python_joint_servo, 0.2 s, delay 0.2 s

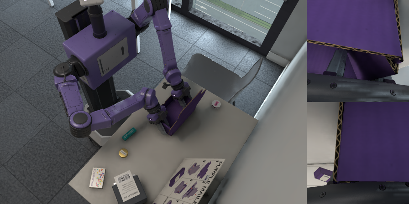R joints 95 31 77 113 -104 -96 114, 547 -65 26, 66 -7 -75, -4 99 -13, 25. L joints 151 -8 18 119 -97 -17 123, 537 126 30, 59 2 -81, -5 100 -1, 39. Torso joints 615. Base. Camera 868 -528 1230, -34 39 -86, 74 67 1
right.servo_j([1.660, 0.537, 1.339, 1.967, -1.808, -1.668, 1.985])
right.gripper.move(0.025)
left.servo_j([2.639, -0.134, 0.317, 2.075, -1.685, -0.296, 2.146])
left.gripper.move(0.039)
torso.move(0.615)
base.move(0.000, 0.000, 0.000)

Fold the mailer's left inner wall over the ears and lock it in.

right.servo_j([1.641, 0.529, 1.317, 1.961, -1.865, -1.661, 2.008])
left.servo_j([2.625, -0.132, 0.308, 2.062, -1.690, -0.292, 2.140])
left.gripper.move(0.038)
torso.move(0.614)
